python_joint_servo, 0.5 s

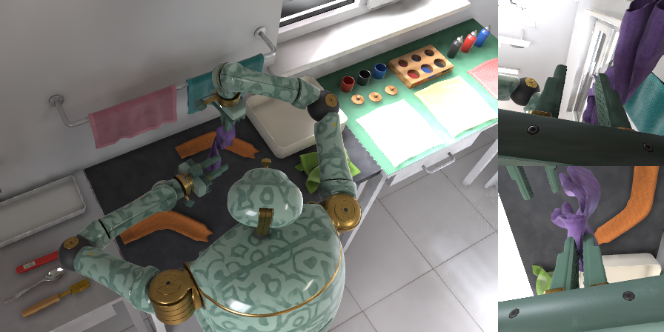R joints 121 27 -81 88 158 -136 17, 510 -121 304, 1 1 -100, 99 17 1, 7. L joints 84 38 -91 118 110 1 142, 454 -73 204, 17 -98 -5, 99 17 -1, 32. Torso joints 243. Base. Camera -289 329 1451, 46 -32 -83, -49 -87 6
right.servo_j([2.106, 0.472, -1.413, 1.544, 2.757, -2.379, 0.292])
right.gripper.move(0.007)
left.servo_j([1.473, 0.665, -1.580, 2.065, 1.922, 0.012, 2.485])
left.gripper.move(0.032)
torso.move(0.243)
base.move(0.000, 0.000, 0.000)

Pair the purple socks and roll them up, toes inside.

right.servo_j([2.127, 0.376, -1.431, 1.505, 2.759, -2.345, 0.325])
